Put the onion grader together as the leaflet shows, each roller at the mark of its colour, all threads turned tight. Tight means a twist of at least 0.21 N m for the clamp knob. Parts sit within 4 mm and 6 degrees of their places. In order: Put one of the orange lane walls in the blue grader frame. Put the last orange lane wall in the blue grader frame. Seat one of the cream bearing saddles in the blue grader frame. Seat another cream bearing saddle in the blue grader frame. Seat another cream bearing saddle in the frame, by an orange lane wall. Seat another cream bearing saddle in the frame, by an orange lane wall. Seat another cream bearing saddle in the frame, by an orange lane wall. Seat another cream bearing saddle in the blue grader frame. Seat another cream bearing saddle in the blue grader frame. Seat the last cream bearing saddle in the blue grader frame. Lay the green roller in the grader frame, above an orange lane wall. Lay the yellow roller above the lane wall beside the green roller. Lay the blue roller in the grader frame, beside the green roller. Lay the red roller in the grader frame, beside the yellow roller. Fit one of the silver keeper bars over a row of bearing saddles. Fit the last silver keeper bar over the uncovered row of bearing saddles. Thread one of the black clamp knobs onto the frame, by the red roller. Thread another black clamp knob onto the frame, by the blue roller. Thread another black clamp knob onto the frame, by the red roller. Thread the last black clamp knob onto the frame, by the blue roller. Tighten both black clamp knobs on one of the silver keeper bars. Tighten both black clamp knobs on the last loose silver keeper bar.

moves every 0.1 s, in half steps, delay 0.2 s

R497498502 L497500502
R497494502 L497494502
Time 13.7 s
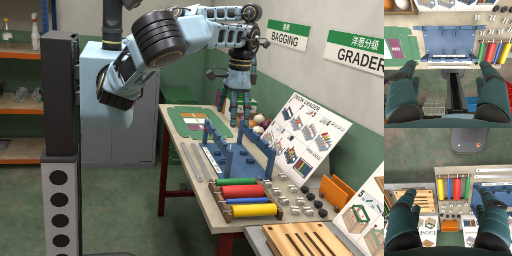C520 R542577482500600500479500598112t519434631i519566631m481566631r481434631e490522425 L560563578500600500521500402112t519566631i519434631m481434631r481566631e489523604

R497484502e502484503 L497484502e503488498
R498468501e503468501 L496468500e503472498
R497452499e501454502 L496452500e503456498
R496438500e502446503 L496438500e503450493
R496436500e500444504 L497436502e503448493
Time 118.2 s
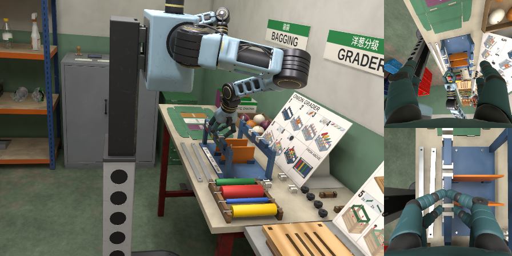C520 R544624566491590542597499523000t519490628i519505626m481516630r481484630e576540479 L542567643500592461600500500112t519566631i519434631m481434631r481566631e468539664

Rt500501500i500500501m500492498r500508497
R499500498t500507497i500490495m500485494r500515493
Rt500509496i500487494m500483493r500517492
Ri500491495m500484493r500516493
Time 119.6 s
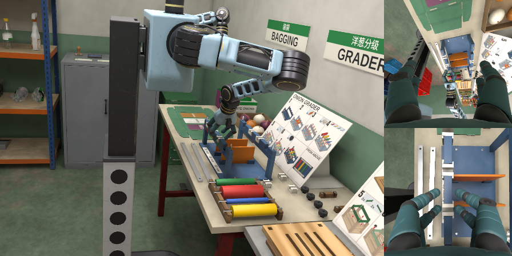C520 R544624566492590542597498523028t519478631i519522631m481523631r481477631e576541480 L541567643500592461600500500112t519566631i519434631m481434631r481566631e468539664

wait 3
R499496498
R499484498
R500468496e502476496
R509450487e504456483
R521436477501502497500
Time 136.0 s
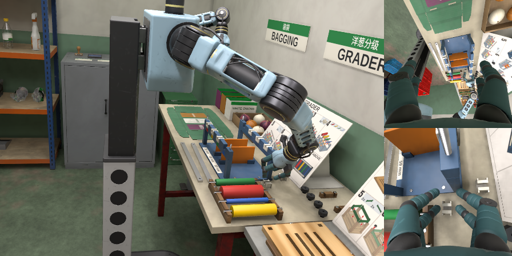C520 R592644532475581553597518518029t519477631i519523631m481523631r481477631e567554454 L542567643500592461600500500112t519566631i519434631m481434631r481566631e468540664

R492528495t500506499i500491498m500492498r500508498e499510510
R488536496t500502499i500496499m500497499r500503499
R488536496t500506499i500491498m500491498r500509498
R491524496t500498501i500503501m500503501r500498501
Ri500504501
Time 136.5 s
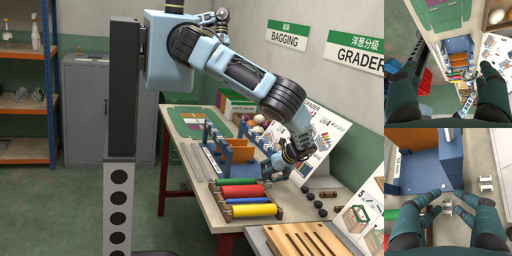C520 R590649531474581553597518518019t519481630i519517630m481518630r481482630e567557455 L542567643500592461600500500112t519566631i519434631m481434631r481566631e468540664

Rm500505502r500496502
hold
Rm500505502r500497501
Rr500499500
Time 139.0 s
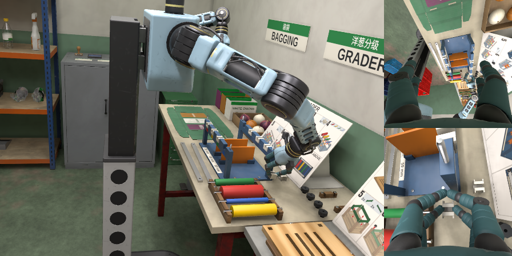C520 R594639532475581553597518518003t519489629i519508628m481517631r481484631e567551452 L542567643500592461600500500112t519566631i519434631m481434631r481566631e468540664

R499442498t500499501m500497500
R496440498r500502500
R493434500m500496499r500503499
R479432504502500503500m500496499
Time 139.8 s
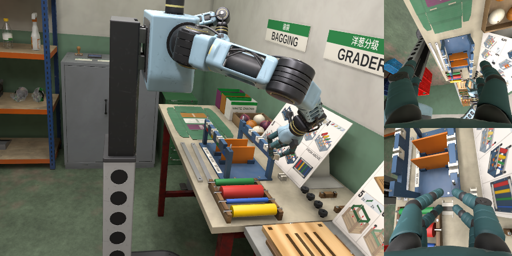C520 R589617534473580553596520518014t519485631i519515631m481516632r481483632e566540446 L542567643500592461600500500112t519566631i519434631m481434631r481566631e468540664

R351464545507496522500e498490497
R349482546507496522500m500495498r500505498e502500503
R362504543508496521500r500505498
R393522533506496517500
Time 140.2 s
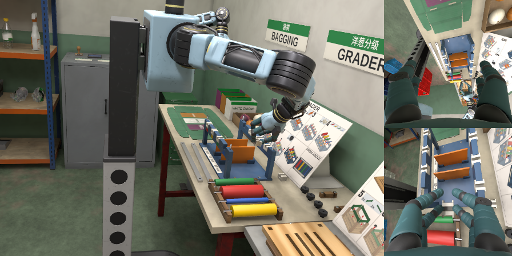C520 R570611540466576555594528520014t519485631i519515631m481517632r481484632e566537444 L541567643500592461600500500112t519566631i519434631m481434631r481566631e468540664

R427536520
R459536510m500494498r500506498
R479526504
R491516501
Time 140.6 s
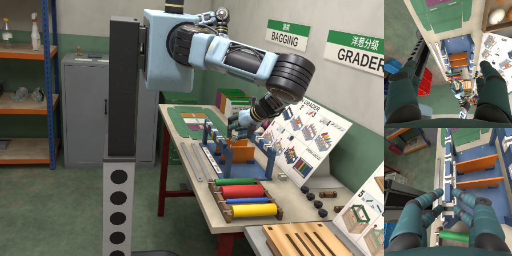C520 R553614546458571556591535523014t519485631i519515631m481517632r481484631e567541447 L542567643500592461600500500112t519566631i519434631m481434631r481566631e468539664

hold
Rm500493498r500507498
Rm500493497
hold
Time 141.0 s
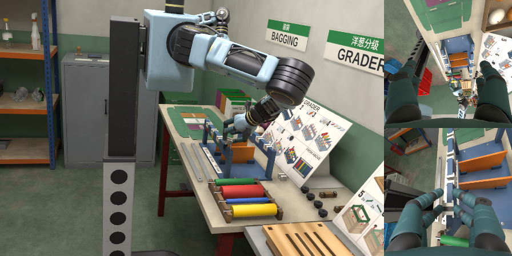C520 R551617546458571556591535523014t519485631i519515631m481517632r481484631e567542448 L542567643500592461600500500112t519566631i519434631m481434631r481566631e468540664

hold
hold
R498498497m500492498
R498498497502500496500r500508498
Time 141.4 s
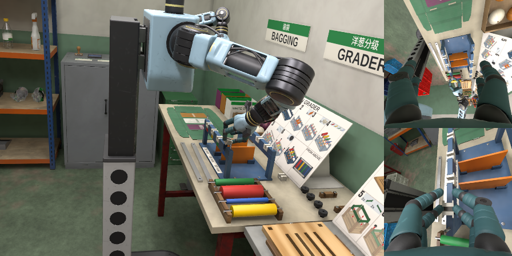C520 R551617546458571556591535523014t519485631i519515631m481516631r481484631e567542448 L542567643500592461600500500112t519566631i519434631m481434631r481566631e468540664

R497498495504500488500
R494500494506502480500m500492497r500508497
R494500494505502475500
R494498494505502478500r500508497e502476499
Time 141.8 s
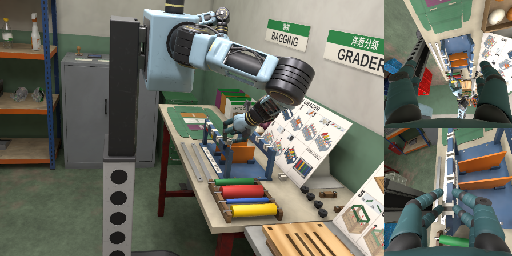C520 R551617546462572557592530524014t519485631i519515631m481516631r481484632e567541447 L542567643500592461600500500112t519566631i519434631m481434631r481566631e468540664

Re503480501
Rm500491497
hold
Rr500509497
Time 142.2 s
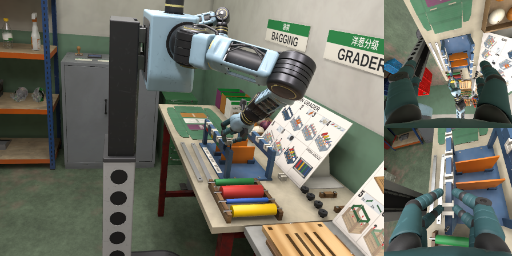C520 R551617545469574559595521523014t519485631i519515631m481516631r481484631e567538446 L541567643500592461600500500112t519566631i519434631m481434631r481566631e468540664

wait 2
R497502499
R497504499498498501500m500490497
R497506499
R498506497
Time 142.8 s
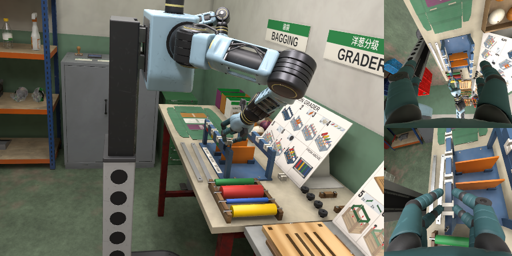C520 R551617546469575559595521523014t519485631i519515631m481516631r481484631e567538447 L541567643500592461600500500112t519566631i519434631m481434631r481566631e468540664

R498506497497500499500
R497504495494500499500r500510497
R494502499489500498500m500490496r500510496
R494502502483498496500
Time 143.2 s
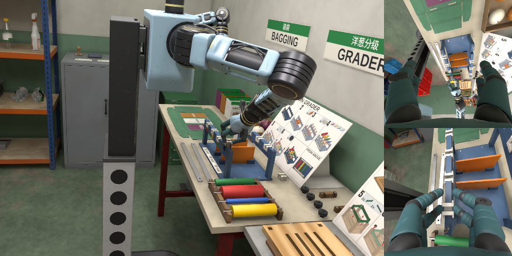C520 R551619545469576558595521524014t519485631i519515631m481516631r481484631e568538448 L542567643500592461600500500112t519566631i519434631m481434631r481566631e468540664

R495502503486498493500m500489496
R492502503490498488500e511488521
R490504499497500481500e501504502
R489506498503500475500e495516492
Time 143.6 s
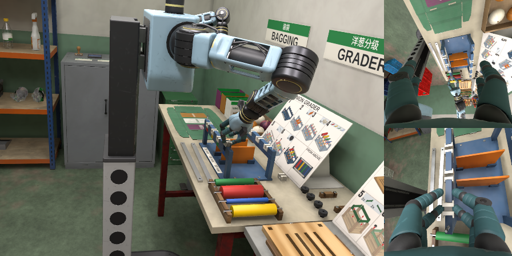C520 R550619546471581551595520523014t519485631i519515631m481516631r481484631e570535452 L542567643500592461600500500112t519566631i519434631m481434631r481566631e468539664

R491504496505500478500
hold
Rm500488496
Rr500510497
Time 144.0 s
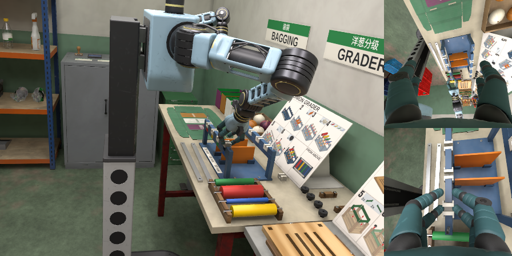C520 R549620546481583552597508523014t519485631i519515631m481516631r481484631e569537451 L541567643500592461600500500112t519566631i519434631m481434631r481566631e468540664

hold
hold
Rm500488496
R498504497
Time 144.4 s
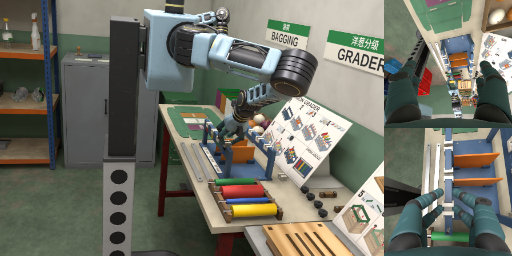C520 R549620546481583552597507523014t519485631i519515631m481516631r481484631e569537451 L542567643500592461600500500112t519566631i519434631m481434631r481566631e468540664

R496512498501502497500
R496520498500502496500m500487496
R496522498501500494500
R496518498501500494500m500487495
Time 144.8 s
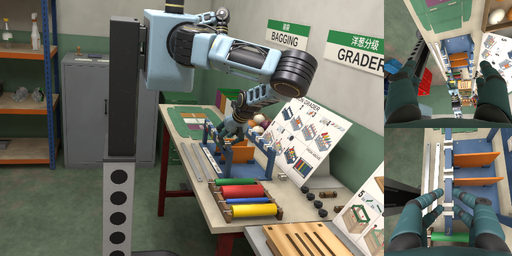C520 R549622546482583552597506523014t519485631i519515631m481516631r481484631e569539451 L542567643500592461600500500112t519566631i519434631m481434631r481566631e468540664

R496512498r500511496
hold
hold
Rm500487495
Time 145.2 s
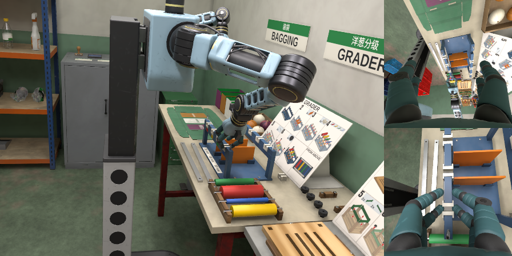C520 R549624546484584553597504523014t519485631i519515631m481516631r481484631e569541451 L542567643500592461600500500112t519566631i519434631m481434631r481566631e468540664

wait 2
Rt500488500i500512500m500499497r500499497
Rt500486500i500514500m500504497r500494497
Rm500506497r500492498
Rm500507499r500491499
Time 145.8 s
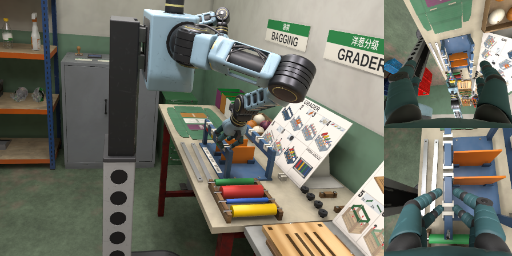C520 R549624546484584553597504523030t519476632i519522631m481517630r481483630e569541451 L542567643500592461600500500112t519566631i519434631m481434631r481566631e468540664

Rm500508501r500492502
Rm500507502r500494502
Rm500506502r500496502
hold
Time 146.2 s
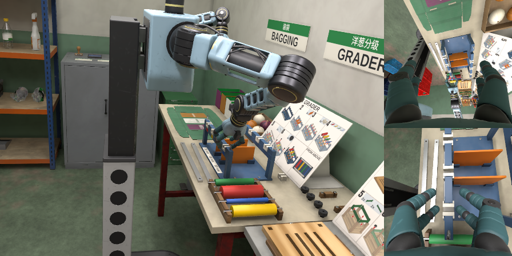C520 R549624546484584553597504523041t519471631i519529631m481525630r481473630e569541451 L541567643500592461600500500112t519566631i519434631m481434631r481566631e468539664

hold
hold
R501486497
R501460497498502501500
R515438498494510506500
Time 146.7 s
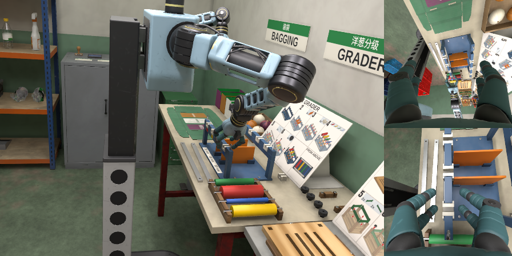C520 R549624546484584553597504523042t519471631i519529631m481529631r481471631e569541451 L542567643500592461600500500112t519566631i519434631m481434631r481566631e468539664

R532426498484522512500
R560430497473542522500e506440510 Le503498501
R589440498462562529500e514442529
R610454498455578533500
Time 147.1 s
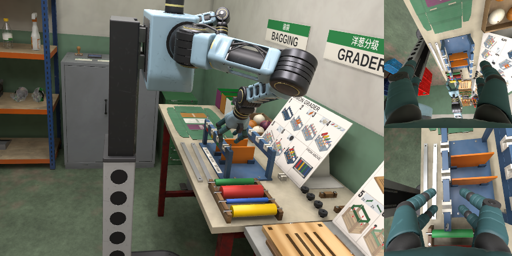C520 R552615545485586550598509515042t519471631i519529631m481529631r481471631e569533450 L541567643500592461600500500112t519566631i519434631m481434631r481566631e468539664

R620466499450588534500
R623480500448592531500
R622492498447596524500e525476584
R625506499448598519500e523484592
